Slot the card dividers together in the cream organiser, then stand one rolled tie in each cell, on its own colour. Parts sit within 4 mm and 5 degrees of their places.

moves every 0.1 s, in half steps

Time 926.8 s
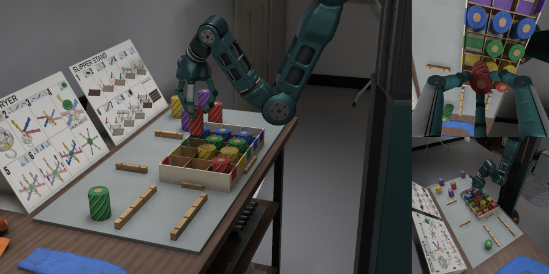C523 R491633615500600501577501436039t500472652i524514651m476514651e547626603

R505520402498476499500m509493496
R505532415497478500500m509493496
R505542432497484500500m509493496
R502544460498490499500m509493496
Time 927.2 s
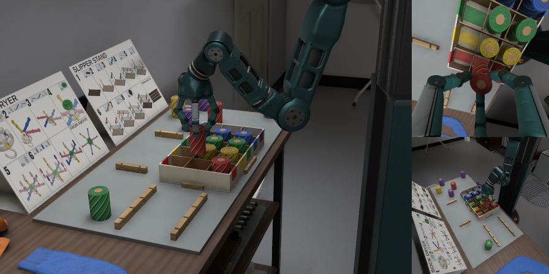C523 R492641598500600500586500448039t500472652i524514651m476514651e553628597

R500534483m509493496
R500518497m509493496
R500506500499500502500m509493496
Ri489495496m509492496
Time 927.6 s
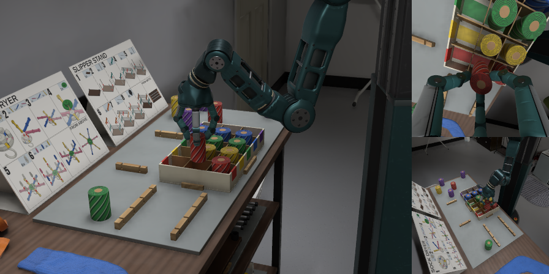C523 R492644597500600500586500449039t500472652i524514651m476514651e557629597

Ri489495496m509492496
R500502500t500507497i491496496m507494497
R500520500t500505498i493497498m504495499
R500542500t500504498i495498498m503496499
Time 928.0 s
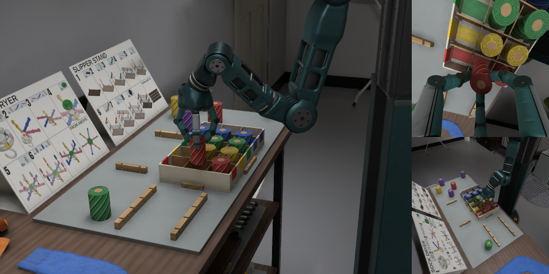C523 R492647597500600500586500449040t500472651i525514651m475514652e558629597

R500556500t500503499i496499499m502497499
R500560500t500502499i497500499m502497499
R500548500i497500499m501497499
R500532500t500501500i498500500m501498500
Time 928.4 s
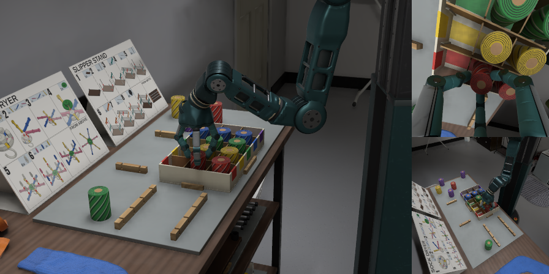C523 R492659597500600500586500449042t500472651i526515652m474515652e565630599

R500514500t500501500i499500500m501499500
Rt500499500m500500499
Ri500500499m499500500
Rt500498500i501501500m498501500
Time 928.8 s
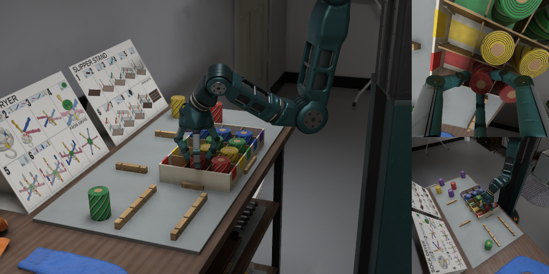C523 R492660597500600500586500449045t500470652i527515652m473515652e566630599

Rt500498500i502501500m498501500
Rt500494500i505503500m495503500
Rt500494500i505503500m495503500
hold
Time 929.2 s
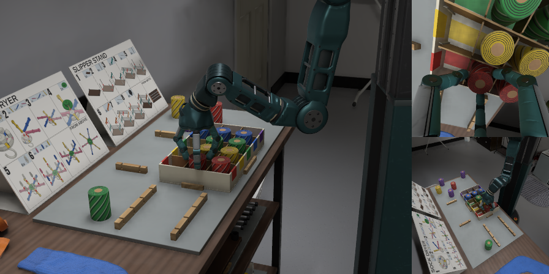C523 R492660597500600500586500449056t500464652i531518652m469518652e566630599

hold
Rt500499500
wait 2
R498482499
R495462496
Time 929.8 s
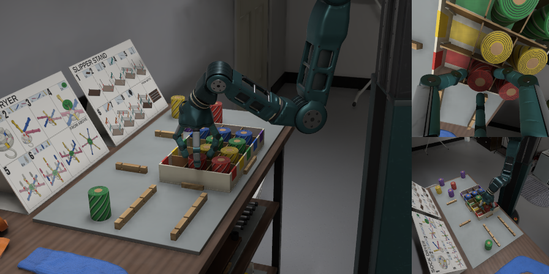C523 R492657596500600500586500449058t500463652i533519652m467519652e565630599

R481444486
R463436473502498501500t500499500
R442446457
R427468447502496501500
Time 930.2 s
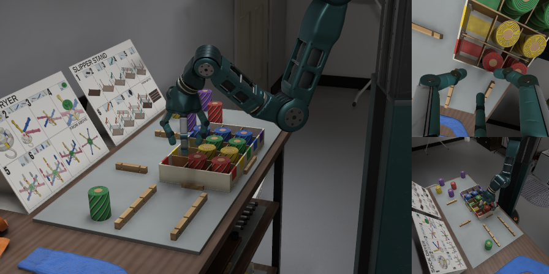C523 R482645589499600501587501450059t500462652i533519652m467519652e552627595

R421488442500496503500
R418502440502498504500
R418508440502496504500
R418512440501496506500
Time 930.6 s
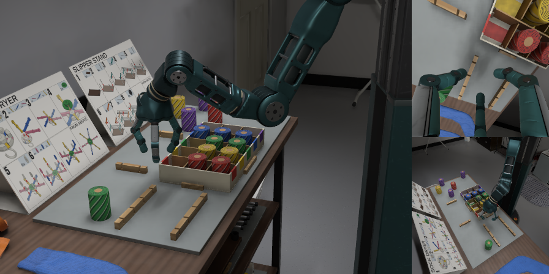C523 R466645578498600502588503452059t500462652i533519652m467519652e538620587

R418512440501496506500
R418514440
R418514440499496504500
R418512440501496506500
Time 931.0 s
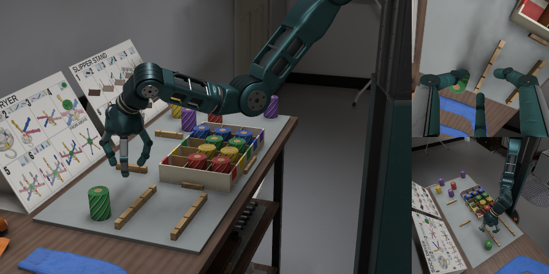C523 R446649563495600503589506455059t500462652i533519652m467519652e525610579

R424512444
R432510450499498504500
R450508463499498504500
R468506476499498504500
